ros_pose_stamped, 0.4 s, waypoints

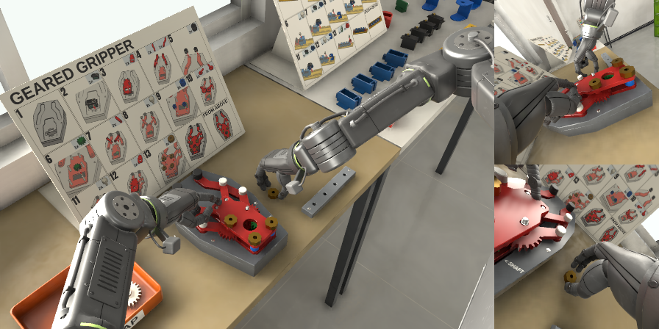R 496 -192 20, 0 0 -100, 99 -11 0, 27, tips 13 19 104, 20 60 105, 5 59 105, -8 34 56, -18 33 50. L 539 -17 53, -21 -27 -94, -21 95 -22, 0, tips 28 -65 79, 24 -94 101, 5 -34 54, -8 -31 50, -18 -31 46. Base. Camera 199 316 701, 40 -56 -72, -80 -59 1
right_pose: {position: {x: 0.4964, y: -0.1919, z: 0.0203}, orientation: {x: -0.743, y: -0.669, z: 0.003, w: 0.000}}
right_gripper: {position: 0.0275}
right_thumb: {thumb_x: 0.0127, thumb_y: 0.0194, thumb_z: 0.1042}
right_index: {index_x: 0.0197, index_y: 0.0596, index_z: 0.1052}
right_middle: {middle_x: 0.0055, middle_y: 0.0594, middle_z: 0.1051}
right_ring: {ring_x: -0.0084, ring_y: 0.0341, ring_z: 0.0555}
right_little: {little_x: -0.0182, little_y: 0.0333, little_z: 0.0502}
left_pose: {position: {x: 0.5387, y: -0.0171, z: 0.0528}, orientation: {x: 0.092, y: -0.981, z: 0.126, w: 0.119}}
left_gripper: {position: 0.0000}
left_thumb: {thumb_x: 0.0278, thumb_y: -0.0653, thumb_z: 0.0792}
left_index: {index_x: 0.0241, index_y: -0.0942, index_z: 0.1015}
left_middle: {middle_x: 0.0045, middle_y: -0.0338, middle_z: 0.0537}
left_ring: {ring_x: -0.0083, ring_y: -0.0313, ring_z: 0.0495}
left_little: {little_x: -0.0185, little_y: -0.0313, little_z: 0.0459}
base: {forward: 0.0000, left: 0.0000, turn_left: 0.000}

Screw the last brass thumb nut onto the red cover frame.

right_pose: {position: {x: 0.4973, y: -0.1921, z: 0.0119}, orientation: {x: -0.743, y: -0.669, z: 0.002, w: 0.000}}
right_gripper: {position: 0.0278}
right_thumb: {thumb_x: 0.0123, thumb_y: 0.0191, thumb_z: 0.1043}
right_index: {index_x: 0.0197, index_y: 0.0602, index_z: 0.1053}
right_middle: {middle_x: 0.0054, middle_y: 0.0599, middle_z: 0.1050}
right_ring: {ring_x: -0.0084, ring_y: 0.0341, ring_z: 0.0556}
right_little: {little_x: -0.0180, little_y: 0.0331, little_z: 0.0495}
left_pose: {position: {x: 0.5388, y: -0.0169, z: 0.0499}, orientation: {x: 0.092, y: -0.981, z: 0.119, w: 0.119}}
left_thumb: {thumb_x: 0.0277, thumb_y: -0.0659, thumb_z: 0.0798}
left_index: {index_x: 0.0221, index_y: -0.0843, index_z: 0.1040}
left_middle: {middle_x: 0.0045, middle_y: -0.0338, middle_z: 0.0535}
left_ring: {ring_x: -0.0079, ring_y: -0.0315, ring_z: 0.0498}
left_little: {little_x: -0.0183, little_y: -0.0314, little_z: 0.0463}
base: {forward: 0.0001, left: 0.0000, turn_left: 0.000}
